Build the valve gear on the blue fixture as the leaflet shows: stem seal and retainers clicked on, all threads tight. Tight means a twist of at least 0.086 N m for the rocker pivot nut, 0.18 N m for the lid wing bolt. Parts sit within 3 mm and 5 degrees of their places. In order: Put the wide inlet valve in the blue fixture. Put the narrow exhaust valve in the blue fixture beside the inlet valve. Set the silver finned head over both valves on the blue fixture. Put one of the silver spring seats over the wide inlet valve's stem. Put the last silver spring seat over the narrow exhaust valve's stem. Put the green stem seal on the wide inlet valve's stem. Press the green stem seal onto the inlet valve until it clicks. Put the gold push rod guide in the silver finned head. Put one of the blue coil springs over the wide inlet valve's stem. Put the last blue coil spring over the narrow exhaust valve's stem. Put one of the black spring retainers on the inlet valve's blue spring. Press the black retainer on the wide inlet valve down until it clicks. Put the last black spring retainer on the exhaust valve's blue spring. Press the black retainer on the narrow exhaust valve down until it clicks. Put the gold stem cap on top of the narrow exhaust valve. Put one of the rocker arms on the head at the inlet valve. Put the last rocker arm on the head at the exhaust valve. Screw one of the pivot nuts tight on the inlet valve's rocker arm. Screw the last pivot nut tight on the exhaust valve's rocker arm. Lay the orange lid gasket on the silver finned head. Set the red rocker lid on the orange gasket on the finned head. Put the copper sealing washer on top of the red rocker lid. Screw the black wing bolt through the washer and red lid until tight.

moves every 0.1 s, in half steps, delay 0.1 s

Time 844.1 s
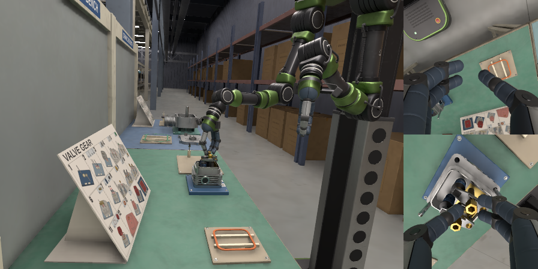C510 R515564525501600500561499579018t500482645i512518647m488517646e600501582 L578522440500600500462500408020t500519645i512482646m488482647e652506495

R501494502498364501500
R500494500497358500500
R500496500497356500500
R502496499499356498500
R503496500499356498500
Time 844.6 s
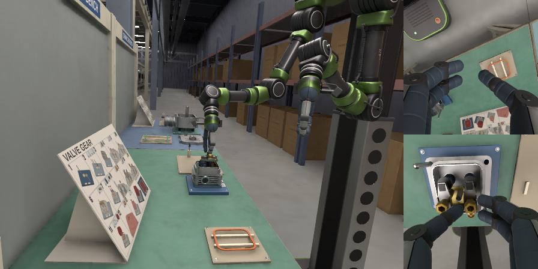C510 R514563526499600501471499596018t500482645i512518647m488517646e589496580 L578522441500600500462500408020t500519645i512482646m488482647e652506495

R504496502500358497500
R503496503500358497500
R504496505500356497500
R503496503502356499500
R505496503502356499500
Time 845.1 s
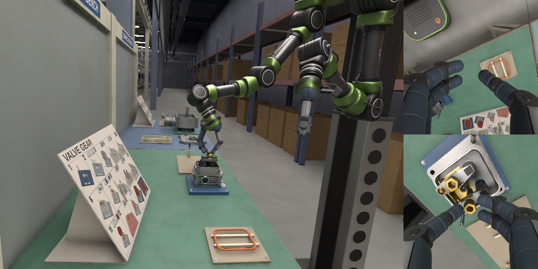C510 R514563526499600499403499526018t500482645i512518647m488517646e572483570 L578522441500600500461500408020t500519645i512482646m488482647e652506495

R505496503503356500500
R504496505504356499500
R504496505503356500500
R501496504503356500500
R504498505503356500500
